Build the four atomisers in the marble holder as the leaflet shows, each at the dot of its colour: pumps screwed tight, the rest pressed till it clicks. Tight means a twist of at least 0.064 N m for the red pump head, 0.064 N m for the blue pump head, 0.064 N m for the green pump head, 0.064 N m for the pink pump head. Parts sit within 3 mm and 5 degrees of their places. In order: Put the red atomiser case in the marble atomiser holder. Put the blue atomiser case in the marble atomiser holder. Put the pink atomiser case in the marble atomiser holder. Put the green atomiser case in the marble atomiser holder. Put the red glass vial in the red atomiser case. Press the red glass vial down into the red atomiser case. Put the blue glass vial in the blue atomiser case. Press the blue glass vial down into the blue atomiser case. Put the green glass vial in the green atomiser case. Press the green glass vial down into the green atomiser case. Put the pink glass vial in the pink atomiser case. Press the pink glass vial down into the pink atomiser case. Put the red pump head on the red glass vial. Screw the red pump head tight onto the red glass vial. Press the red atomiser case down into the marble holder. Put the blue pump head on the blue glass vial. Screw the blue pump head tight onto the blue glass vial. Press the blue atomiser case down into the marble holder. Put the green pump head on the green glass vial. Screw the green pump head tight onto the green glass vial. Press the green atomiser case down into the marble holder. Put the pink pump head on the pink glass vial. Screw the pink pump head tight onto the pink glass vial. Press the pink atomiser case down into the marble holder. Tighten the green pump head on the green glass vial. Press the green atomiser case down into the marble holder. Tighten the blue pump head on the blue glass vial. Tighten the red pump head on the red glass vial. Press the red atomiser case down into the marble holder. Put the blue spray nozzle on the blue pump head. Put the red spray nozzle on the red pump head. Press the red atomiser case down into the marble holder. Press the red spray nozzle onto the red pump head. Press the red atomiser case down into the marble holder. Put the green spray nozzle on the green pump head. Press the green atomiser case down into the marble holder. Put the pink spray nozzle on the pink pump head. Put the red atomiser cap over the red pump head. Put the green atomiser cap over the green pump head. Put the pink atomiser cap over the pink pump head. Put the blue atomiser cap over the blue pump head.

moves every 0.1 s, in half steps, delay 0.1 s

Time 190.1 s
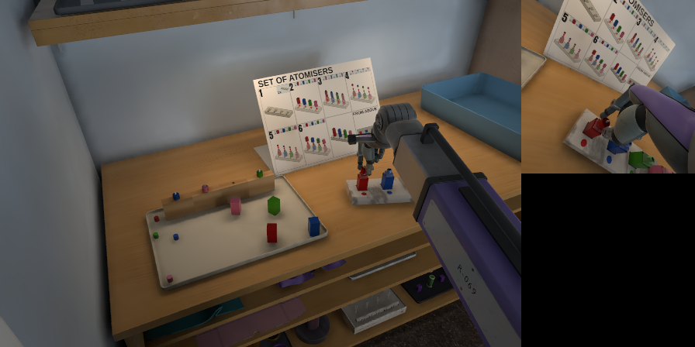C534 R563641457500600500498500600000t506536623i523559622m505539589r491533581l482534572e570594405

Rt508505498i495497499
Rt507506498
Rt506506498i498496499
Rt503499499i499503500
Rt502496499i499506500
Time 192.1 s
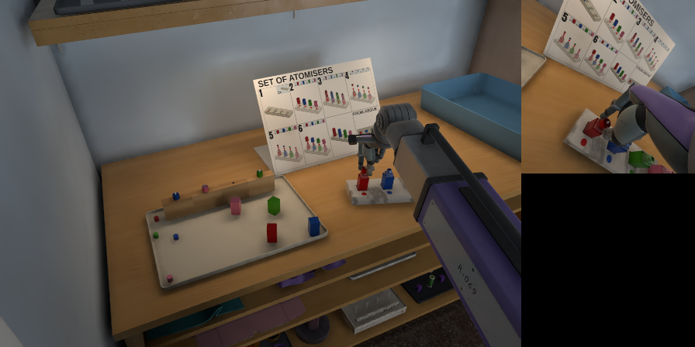C534 R563641457500600500498500600000t505535623i523558622m505538589r491533581l482534572e570594405

Rt509505498i496496499
R500498500t507505498
Rt504499500i498501500
Rt502496500i498504500
Rt501495500i499505500
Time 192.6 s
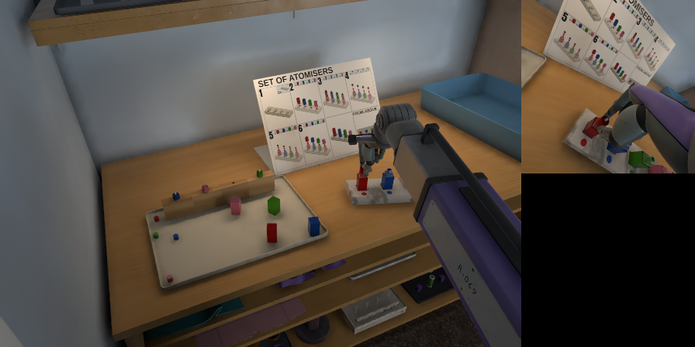C534 R563641457500600500498500600001t515534623i516563622m505538589r491533581l482534572e570594405

Rt498496500i502504500
Rt491499500i507501500
Rt487504500i512497500
Rt487507500i512494500
Rt493508500i506493500
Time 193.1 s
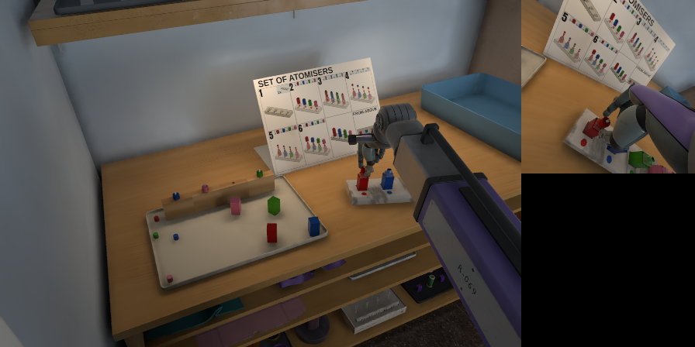C534 R563641457500600500498500600006t508531623i522566622m505538589r491533581l482534572e570594405

Rt500508499i500493499
Rt505509499i496493499
Rt506509498i496494498
Rt506506499i497497499
hold
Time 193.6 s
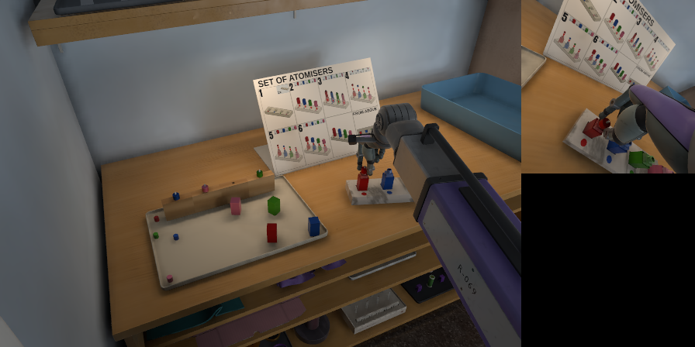C534 R563641457500600500498500600000t503537623i526557622m505539590r491533581l482534572e570594405

Rt506505499i497499500
Rt507505498i496499499
Rt509504498i495499499
Rt510504498i495499499
Rt509505498i495497499
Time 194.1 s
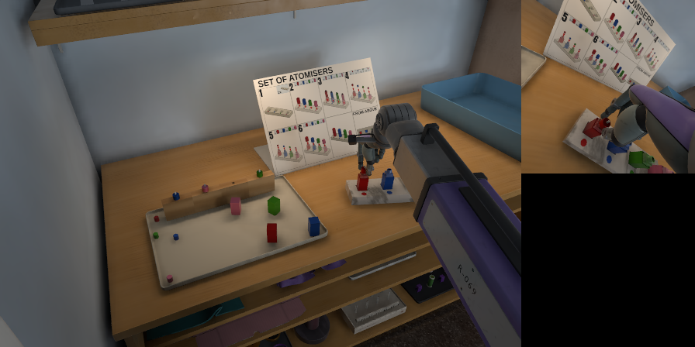C534 R563641457500600500498500600000t507535623i522560622m505538589r491533581l482534572e570594405

Rt507506498
Rt505506498
Rt503498500i499503500
Rt502496500i499505500
Rt500496500i500505500
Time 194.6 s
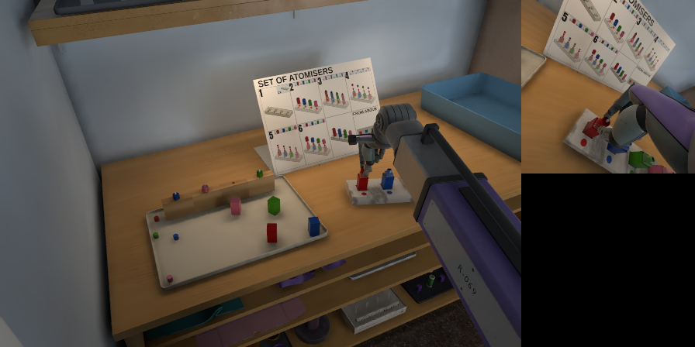C534 R563641457500600500498500600001t514534623i516563622m505538589r491533581l482534572e570594405

Rt494498500i505502500
Rt488502500i510498500
Rt486506500i512495500
Rt491507500i509493500
Rt498507499i503493499
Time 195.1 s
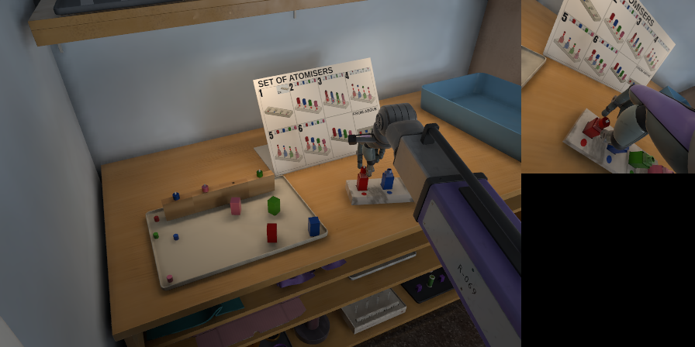C534 R563641457500600500498500600004t505532623i525565622m505538589r491533581l482534572e570594405

Rt503508499i497493499
Rt505509499i495493499
Rt506507499i497496499
Rt506506499i498498500
Ri497499500
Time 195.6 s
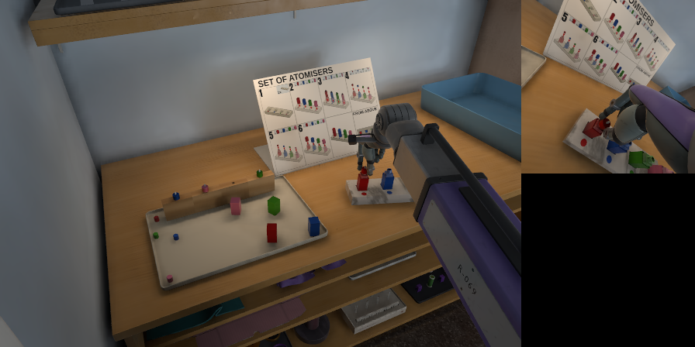C534 R563641457500600500498500600000t503536624i525556622m505539590r491533581l482534572e570594405

Rt507505498i496500499
Rt508505498i495500499
Rt509505498i495499499
Rt509505498i495498499
Rt508506498
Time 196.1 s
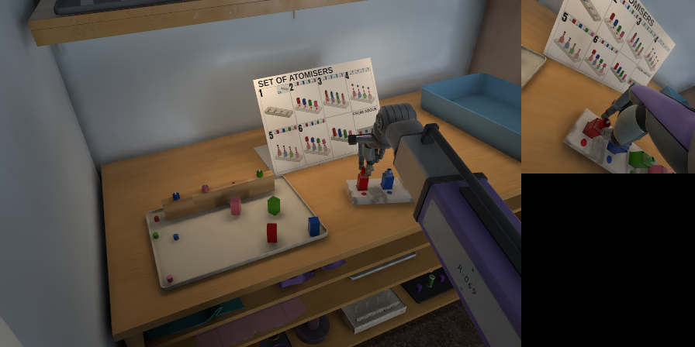C534 R563641457500600500498500600000t508535623i520561622m505538589r491533581l482534572e570594405

Rt507506498i498496499
Rt504500499i499502500
Rt503496499i499505500
Rt501496500i499505500
R501500498t496497500i502503500
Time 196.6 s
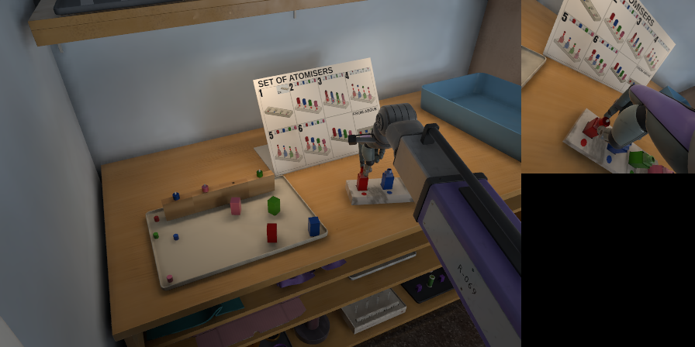C534 R563641457500600500498500600002t515533623i516564622m505538589r491533581l482534572e570594405

Rt490500500i508500500
Rt486505500i512496500
R500498500t488507500i512494500
Rt494508500i505493500
Rt501507499i499493499
